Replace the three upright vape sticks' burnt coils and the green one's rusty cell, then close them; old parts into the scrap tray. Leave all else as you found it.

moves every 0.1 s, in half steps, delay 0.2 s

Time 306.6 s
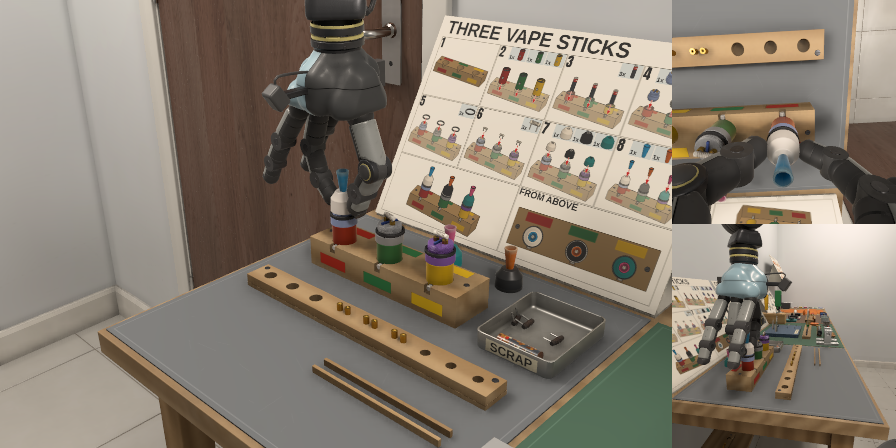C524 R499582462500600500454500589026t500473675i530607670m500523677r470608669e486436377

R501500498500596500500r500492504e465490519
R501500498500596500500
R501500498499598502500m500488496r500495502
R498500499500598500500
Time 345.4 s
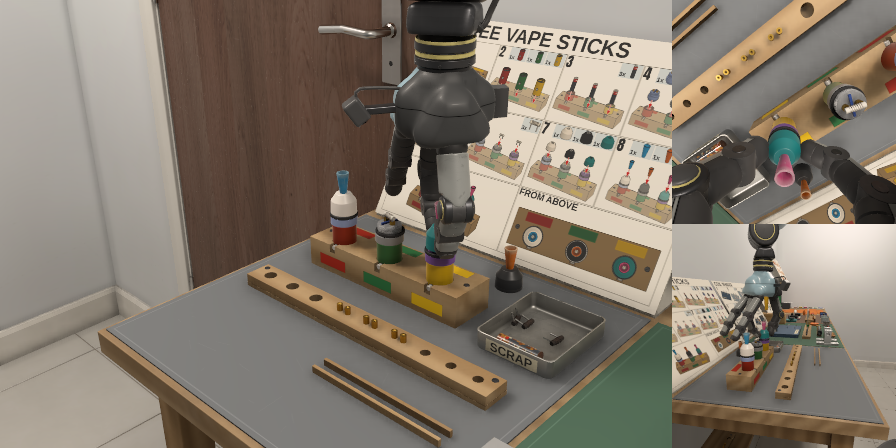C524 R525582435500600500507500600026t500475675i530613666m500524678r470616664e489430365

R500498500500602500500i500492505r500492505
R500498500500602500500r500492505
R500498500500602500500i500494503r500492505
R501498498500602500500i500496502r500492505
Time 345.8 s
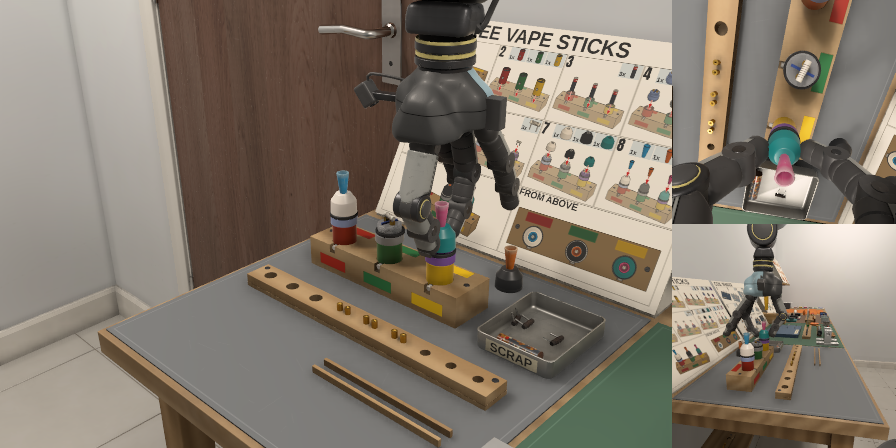C524 R525582435500600500574500567026t500475675i530605672m500524678r470606670e481428371

R501498498498600499500i500496502r500492504
R500498500498600499500i500495502
R500498500500602500500
R499498497501602498500i500496502r500498501
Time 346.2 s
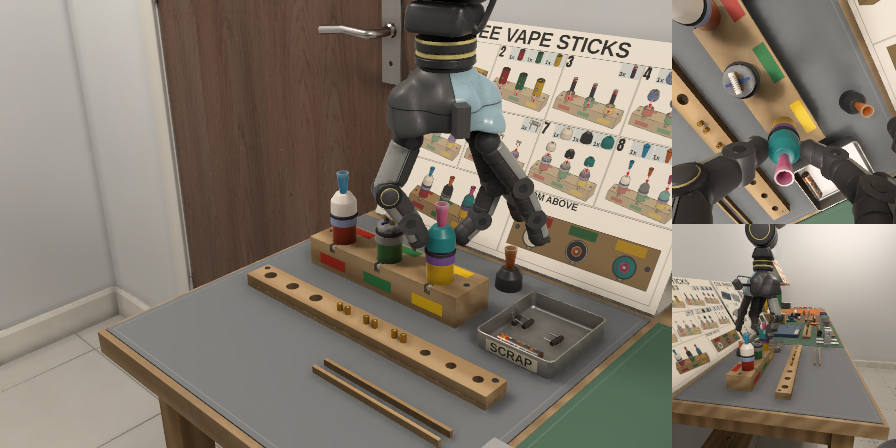C524 R525582436500600500600500496026t500474676i530600674m500524678r470597675e473428378

R499498497501602498500
R500498500500602500500e468504526
R500498500500600500500
R500498500500592500500
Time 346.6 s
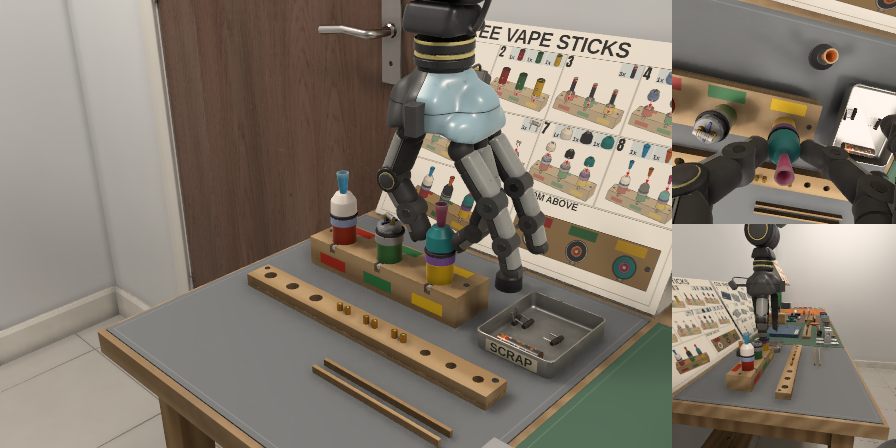C524 R525582436500600500567500426026t500474676i530596676m500524678r470595676e466429385

R498498499500574500500
R501498498500548500500
R501498498500522500500
R500498500
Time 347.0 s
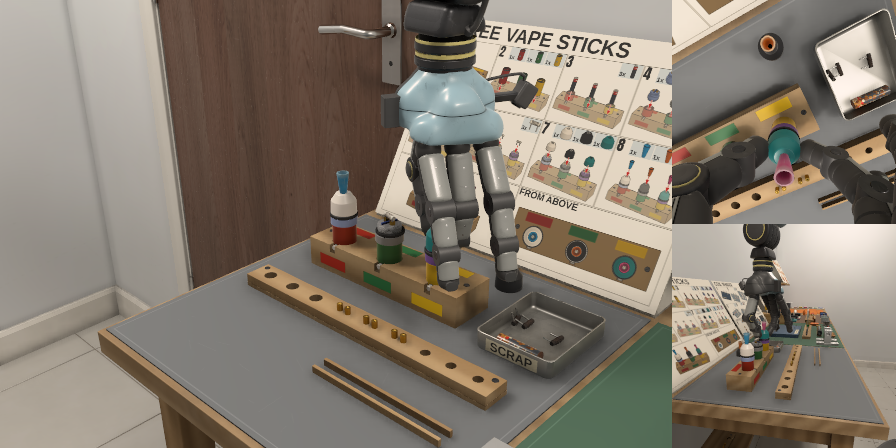C524 R525582435500600500517500402026t500474676i530596676m500523678r470595676e460430390

hold
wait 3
R500496500
hold
hold
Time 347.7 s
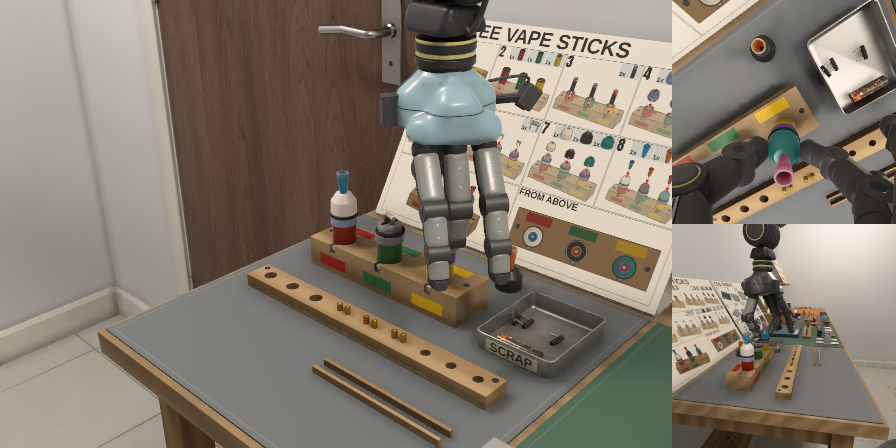C524 R525582436500600500515500401026t500474676i530596676m500524678r470595676e460430390

R499496497500496500500t500507498i500499500m500489496
R499496497501488498500t500503499m500496499
R500496500500472500500t500499500i500501500m500501500
R498498499500452500500i500501500
R498498499500426500500m500501500
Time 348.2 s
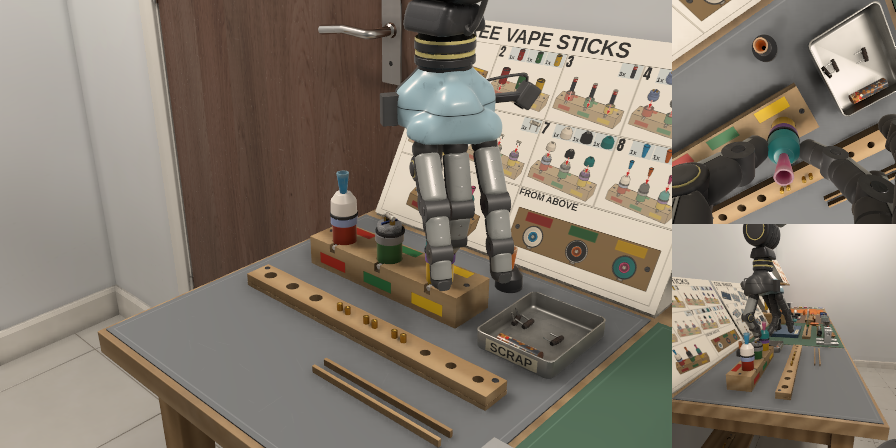C524 R525582435500600500522500403027t500473676i530595676m500524678r470595676e460430389

R499498497500408500500t500499500
R501500498500400500500t500497500m500502500
R501502498499398502500t500493500i500508496m500507500r500509496
R500500500499398502500i500516491m500506500r500517491
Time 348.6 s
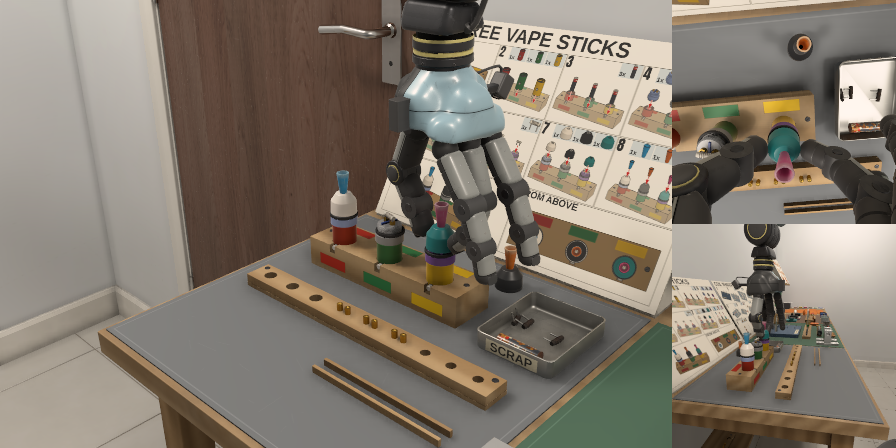C524 R525582435501600500573499432030t500472676i530596676m500526678r470595676e467428383

R500500500500398500500t500496500i500517490r500521487
R498500499500398500500i500514490r500518487
R500500500500398500500i500511491
R500498500499400502500i500511491r500508493
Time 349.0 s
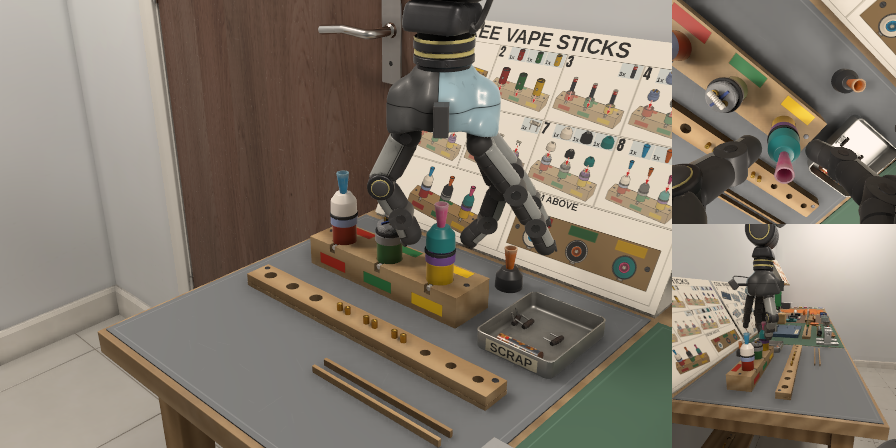C524 R525582435501600500600499503042t500466676i530612668m500531679r470613666e474428376

R501498498499400502500r500505496
R500500500500398500500
R500500500500398500500r500502499
R500500500500400500500i500501499
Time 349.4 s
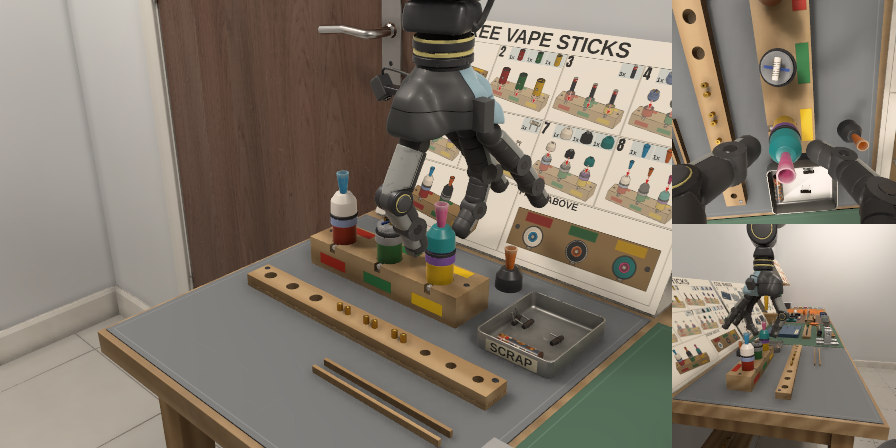C524 R525582435500600500569500573042t500466676i530624658m500532679r470624658e482428370

R500500500500402500500
R500500500499408502500t500503500m500497500
R500500500499422502500t500506500m500494500e538512469
R500500500500438500500
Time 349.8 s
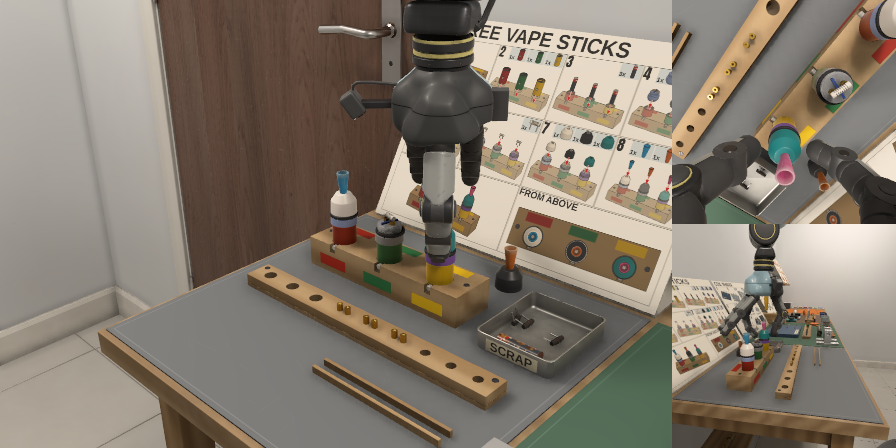C524 R525582435501600500499500600042t500466676i530625657m500532679r470623659e490430363

R501500498500460500500t500506500m500494500
R500500500500480500500t500505500m500494500
R500500500500502500500t500503499i500499501m500496498
R500500500500522500500t500505498i500495504m500491497r500499500
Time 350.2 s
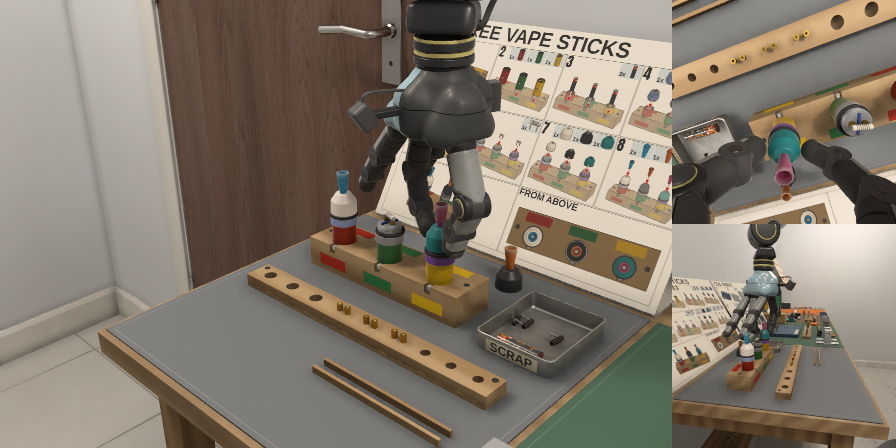C524 R525582435500600500459500591030t500472676i530625657m500525679r470623659e494431360

R500500500500546500500t500508497i500493506m500486495r500495504
R500500500500568500500i500493506r500492506
R500498500500586500500t500508498i500492506r500493505
R501498498500594500500i500492506r500496503
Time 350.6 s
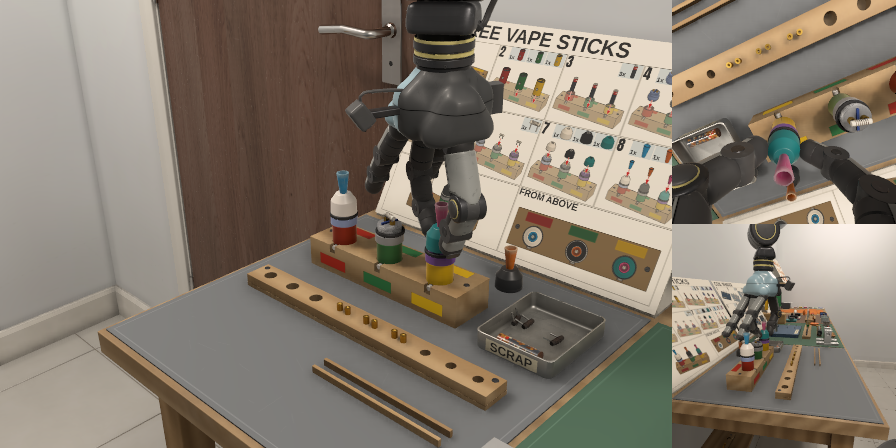C524 R525582435500600500482500598027t500474675i530620661m500524678r470616664e491430363

R501500498500598500500i500492506r500499501
R501498498500602500500i500492505
R501498498500602500500i500492505r500501499
R501500498500602500500i500492505
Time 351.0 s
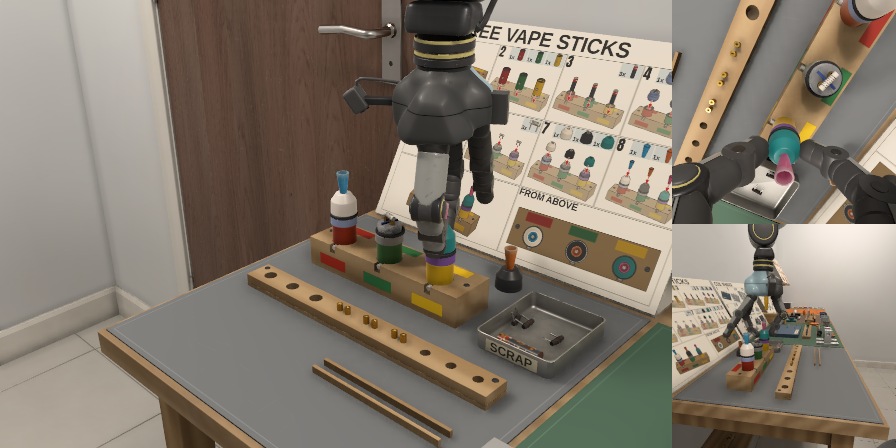C524 R525582435500600500552500586026t500474676i530611668m500524678r470608670e483428369

R501500498500602500500i500492504
R501498498500602500500r500497502
R501498498500600500500r500495503
R499500497501600498500i500496502
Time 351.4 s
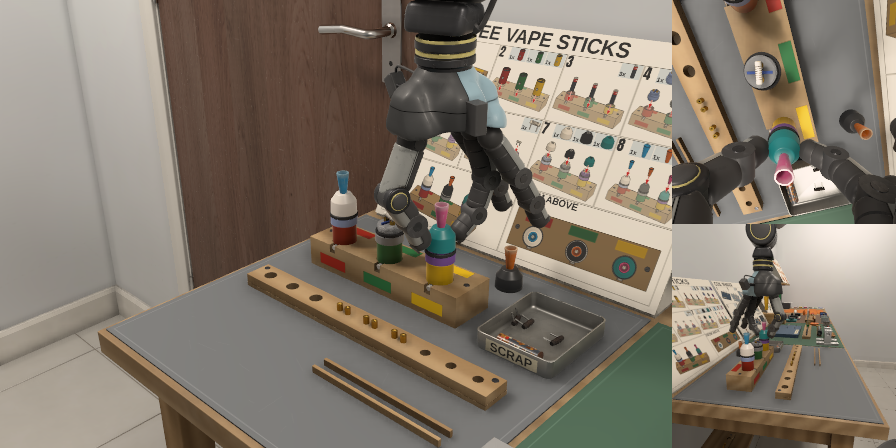C524 R525582436500600500597500524026t500474676i530600674m500524678r470608670e475428376

R499500497499602497500e466502528
R499498497498602499500
R501500498500602500500t500508497i500498501r500498501
R499500497500602500500
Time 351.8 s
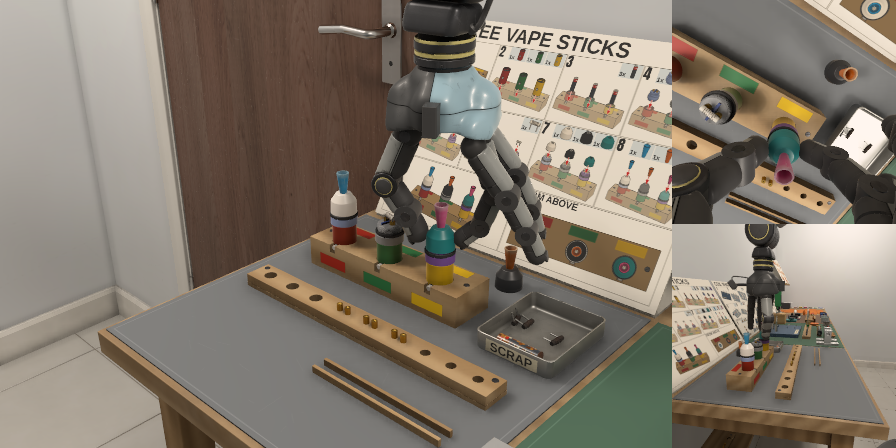C524 R525582436500600500586500449026t500474676i530596676m500524678r470604673e468428382

R499498497500592500500
R498498499500572500500r500498501
R498498499500548500500
R500498500500522500500
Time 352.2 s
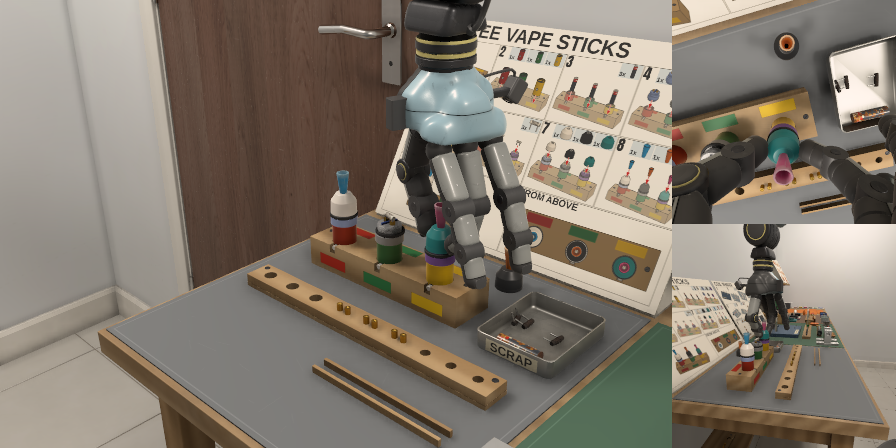C524 R525582435500600500530500405026t500474676i530595677m500523678r470602673e461430388

hold
Rr500498501
R498498499
hold
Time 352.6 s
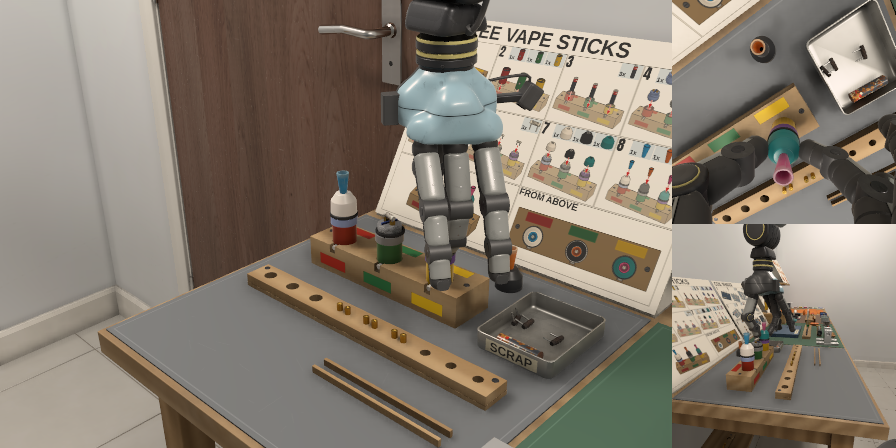C524 R525582435500600500515500401026t500474676i530595677m500523678r470601674e460430389

Rt500507498m500490497
R498500499500496500500t500503499m500496499
R498500499500490500500t500499500m500501500r500501500
R498500499500474500500
R498500499500454500500t500499500
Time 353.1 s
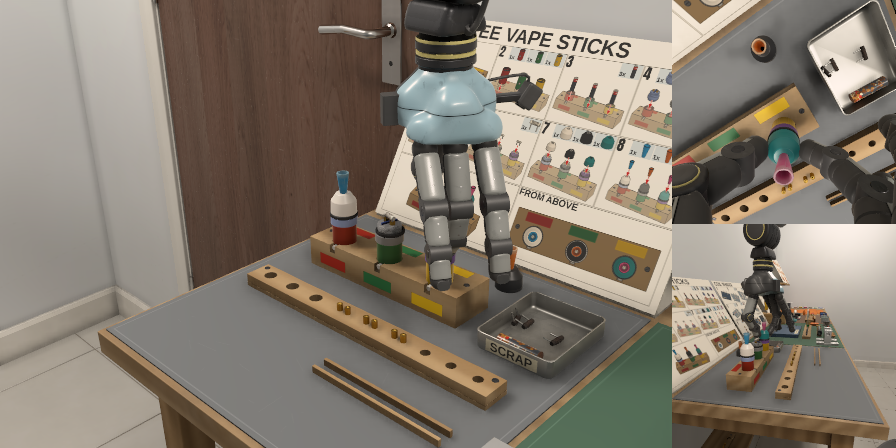C524 R525582435500600500518500402027t500473676i530595677m500524678r470599675e460430389

R501500498500430500500t500499500m500501500
R501500498500410500500t500497500m500502500r500499500
R501500498500402500500t500493500i500509496m500507500r500506496
R500500500500400500500t500494500i500517491m500506500r500511493
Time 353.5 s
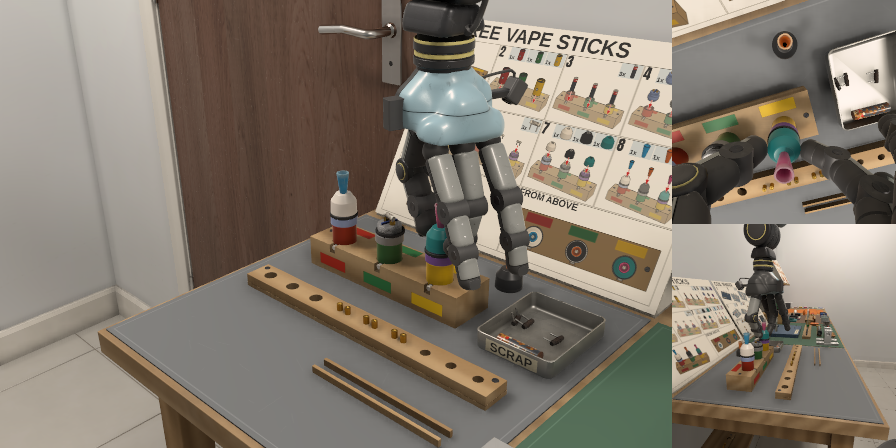C524 R525582435500600500557500418031t500472676i530595677m500526678r470600675e465429385

R500500500500400500500t500496500i500517490r500514491
R500500500500400500500t500499500i500514491r500514490
R498500499499400502500i500511491r500513490
R500498500499400502500i500511491r500510491
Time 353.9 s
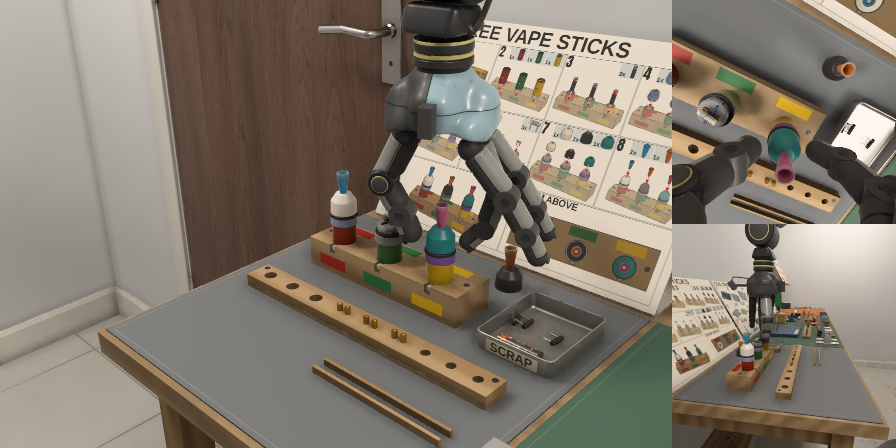C524 R525583435501600500598499480042t500466676i530611668m500532678r470611667e472428378

R501500498500402500500i500508493r500507494
R501500498500402500500
R500500500500400500500
R500500500500400500500i500501499
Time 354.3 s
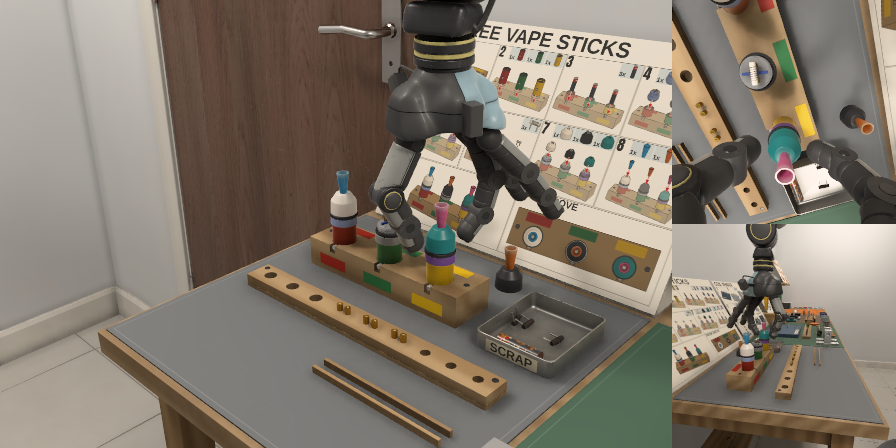C524 R525583435501600500584500554043t500466676i530623658m500532678r470624658e480428372

R500500500500402500500
R500500500499402502500
R500500500499406502500t500502500m500497500
R500498500500420500500t500506500m500494500
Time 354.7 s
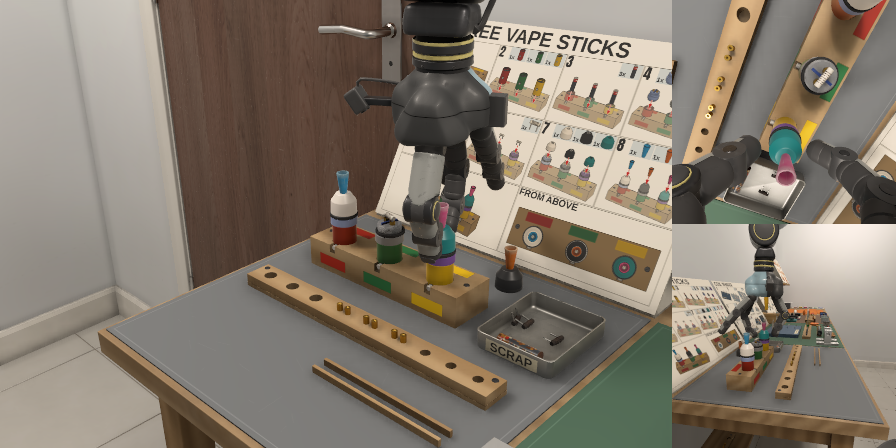C524 R525582435501600500524500597043t500466676i530624657m500532678r470625657e488429365

R500498500500438500500t500505500
R500500500500460500500t500505500m500494500
R500502500500480500500t500505500m500494500
R500500500500500500500t500505500
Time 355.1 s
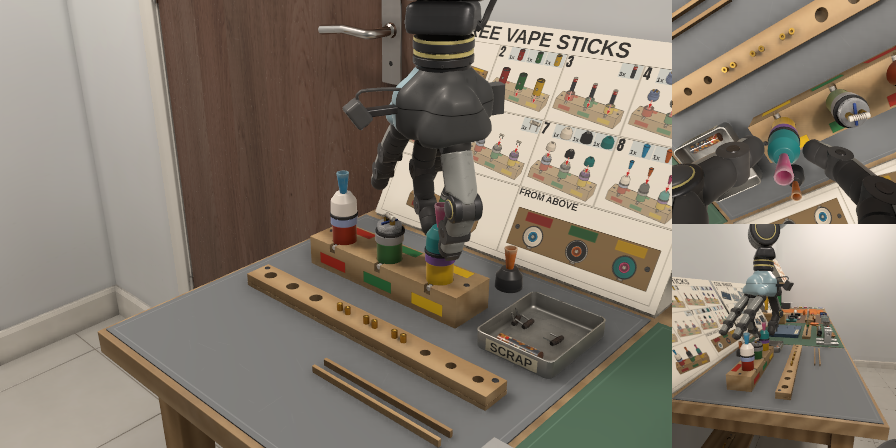C524 R525582435500600500468500595033t500471676i530624657m500527678r470625657e493431361

R500500500500522500500t500502499m500495498
R500500500500550500500t500507497i500495504m500486494r500495505
R498500499500572500500t500513495i500493506m500478491r500493506
R501500498500588500500t500515494i500492506m500476490r500493506e475492520
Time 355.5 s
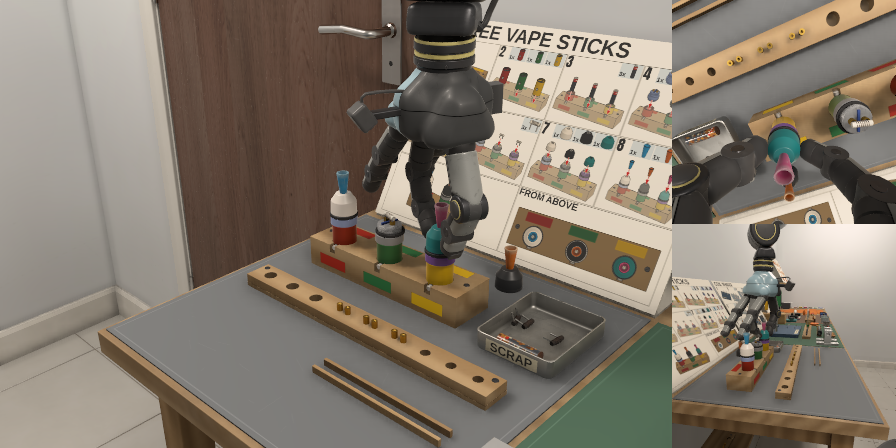C524 R525582435500600500475500597028t500473676i530624657m500524678r470625657e491430363

R501498498500596500500t500515495i500492506m500476491r500492506
R501498498500598500500i500492506r500492506
R501498498500598500500i500492505r500492506
R501498498500600500500i500492505r500492505
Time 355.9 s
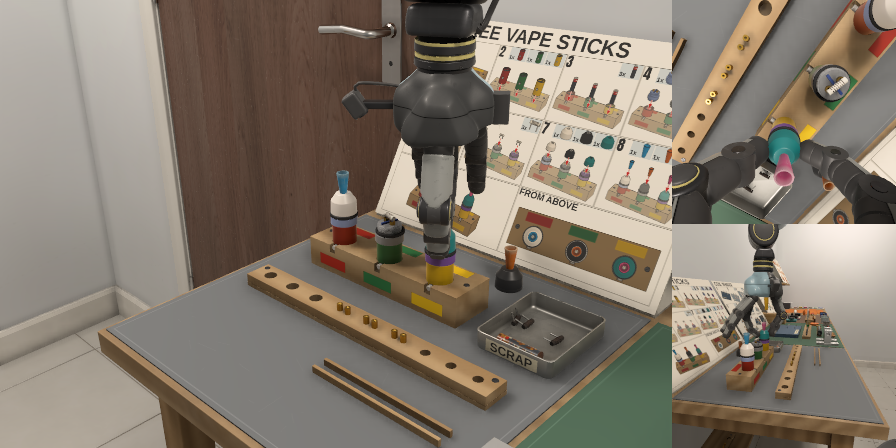C524 R525583435500600500541500591025t500475675i530615665m500523678r470616665e485429368

R501498498500600500500i500492505m500475490r500492505
R500498500500598500500i500492505r500493504
R501498498500598500500i500492505r500493504
R501498498501594498500i500491504r500494503
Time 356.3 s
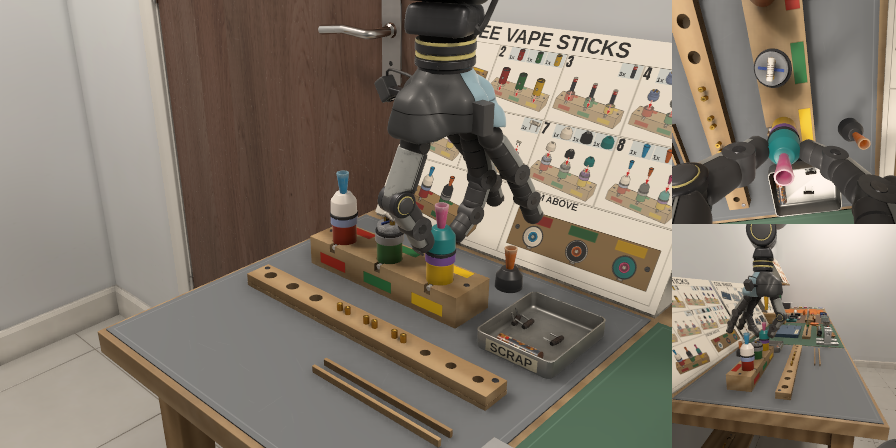C524 R525583435500600500593500538025t500475675i530605671m500523678r470606671e477428375

R500498500501586498500
R501498498500572500500i500496502m500476491r500496502
R501498498500558500500
R500498500500548500500r500497501
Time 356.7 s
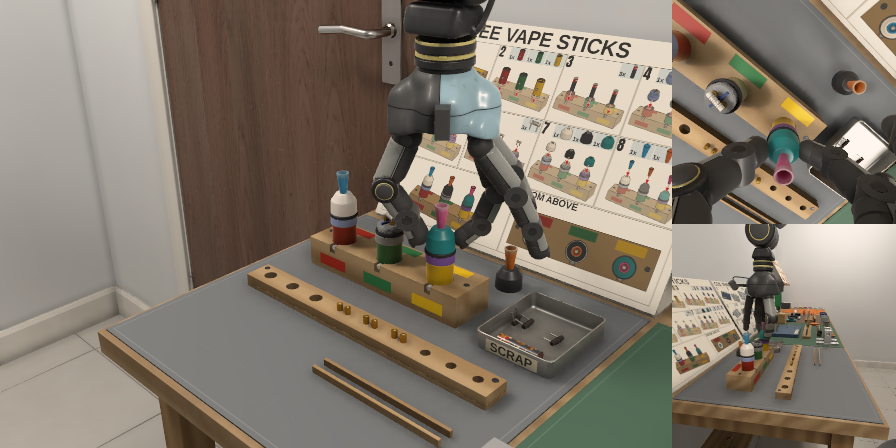C524 R525583435500600500595500470025t500474675i530595676m500523678r470599674e470428380

R500498500500546500500
R500498500500546500500r500498501
R499500497498546499500
R500500500500546500500
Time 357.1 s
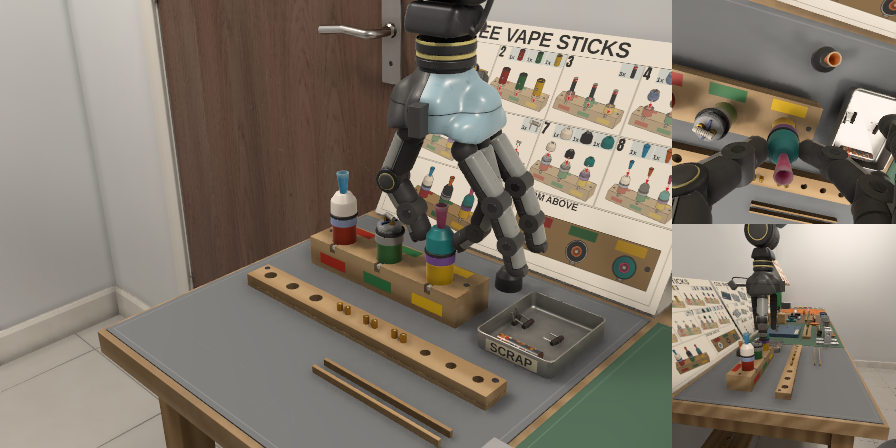C524 R525583436500600500578500437025t500474675i530595676m500523678r470596676e467429384

R502498501500546500500
R500498500500546500500
R498500499500546500500
R496500499500546500500
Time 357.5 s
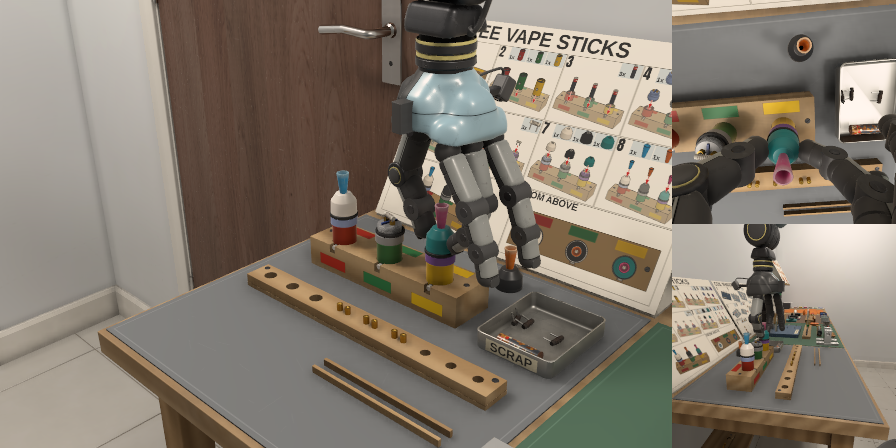C524 R525582436500600500552500415025t500474675i530595676m500522678r470595677e463429387

R498500499500546500500
R501500498500538500500
R500500500500520500500
hold
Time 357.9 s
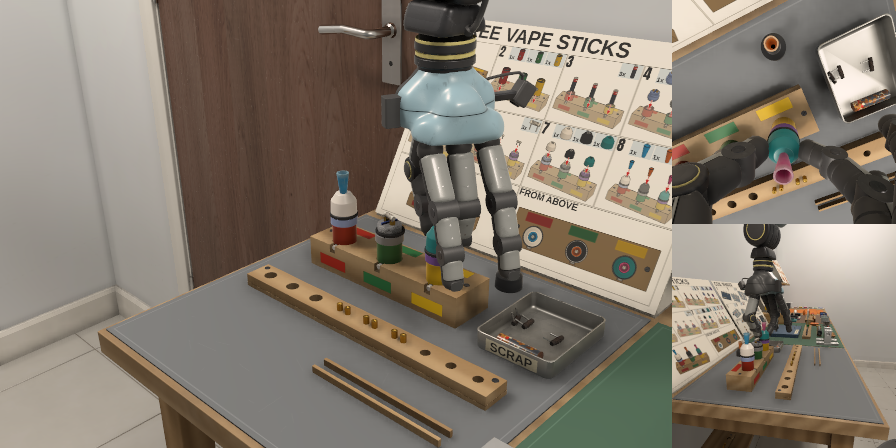C524 R525582436500600500521500402025t500474675i530595676m500523678r470595677e460430390

hold
R498502499t500512496m500481493
Rt500505499m500492498
Rt500499500m500500501
Rm500501500
Rt500499500
Rt500499500m500500499
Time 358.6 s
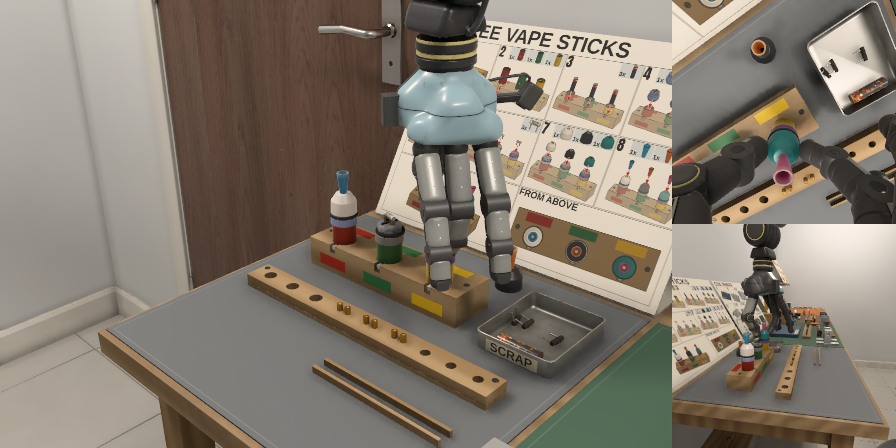C524 R525582435500600500515500401028t500473676i530595676m500524679r470595677e459430390

Rt500497500m500502500
R500498500t500493500i500509496m500507500r500508496
R500484500t500491500i500517491m500510500r500517491
R500464500t500494500i500521487m500507500r500522486
R502440501500494500500i500518487m500503500r500518487
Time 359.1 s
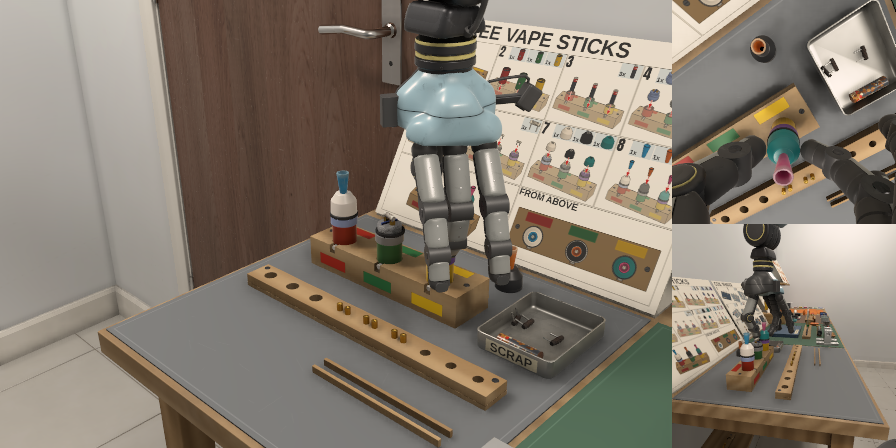C524 R525582436500600500515500401037t500468676i530600675m500529678r470599675e459430390

R504428501500480500500r500513490
R509450504498450499500i500508493r500508493
R516480508498422499500i500505496r500504496
R522498511499410502500r500502498
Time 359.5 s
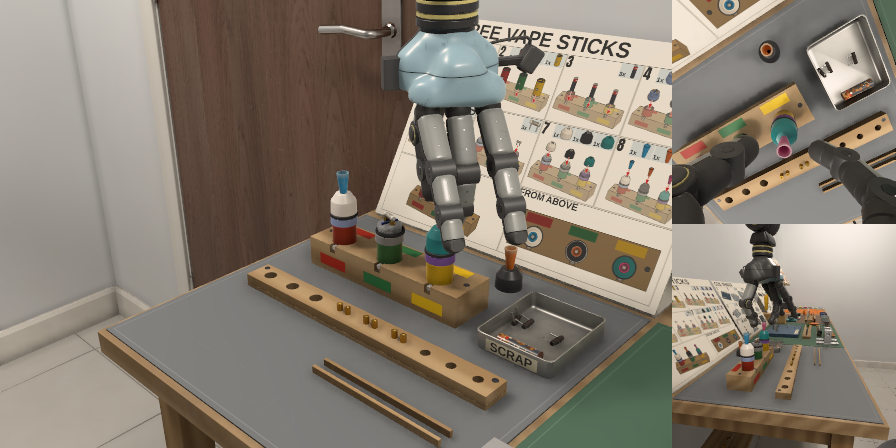C524 R526570436501600501527500404046t500464676i530620661m500534678r470622660e457424383

R520498510499408502500t500501500i500502499
R520496510500408500500m500499500
R518498509500408500500
R520500510500408500500i500501499
